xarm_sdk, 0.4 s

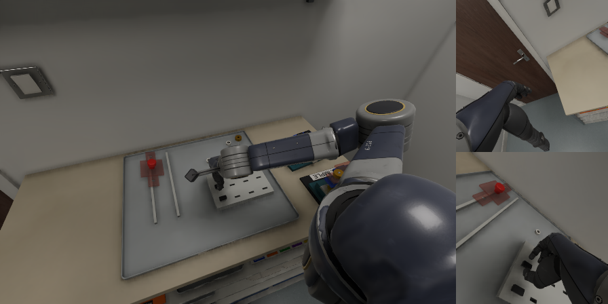R 467 -258 57, 0 0 -100, 97 -26 0, 11, tips 15 28 124, 15 65 125, 6 43 74, -10 40 66, -21 39 59. L 368 451 346, 0 0 -100, -100 0 0, 96, tips 15 12 123, 21 -106 124, 4 -106 125, -13 -107 122, -28 -104 102. Base. Head -34 44. Camera 100 -46 606, 59 -41 -70, -57 -83 0
right.set_servo_cartesian([467.4, -257.8, 57.0, 180.0, -0.2, 75.0])
right.set_gripper_position(99)
right.move_thumb(15.3, 28.3, 124.0)
right.move_index(15.5, 65.5, 125.0)
right.move_middle(6.3, 43.4, 74.1)
right.move_ring(-9.7, 40.3, 65.8)
right.move_little(-21.5, 38.8, 59.4)
left.set_servo_cartesian([367.7, 451.4, 346.1, 179.8, -0.1, -90.0])
left.set_gripper_position(850)
left.move_thumb(15.1, 12.0, 123.1)
left.move_index(21.1, -105.7, 124.2)
left.move_middle(4.0, -106.2, 125.3)
left.move_ring(-12.5, -106.9, 121.5)
left.move_little(-28.1, -104.4, 102.2)
base.move(0.0, 0.0, 0.0)
head.move(-34.4, 44.0)

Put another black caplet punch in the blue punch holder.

right.set_servo_cartesian([467.4, -258.1, 46.4, 179.9, -0.3, 75.2])
right.set_gripper_position(52)
right.move_thumb(15.3, 32.3, 124.0)
right.move_index(15.5, 62.5, 125.0)
right.move_middle(6.2, 42.8, 73.7)
right.move_ring(-9.7, 40.2, 65.9)
right.move_little(-21.3, 38.8, 59.5)
left.set_servo_cartesian([367.6, 451.3, 346.2, 179.9, -0.1, -90.0])
base.move(-0.1, -0.1, 0.0)
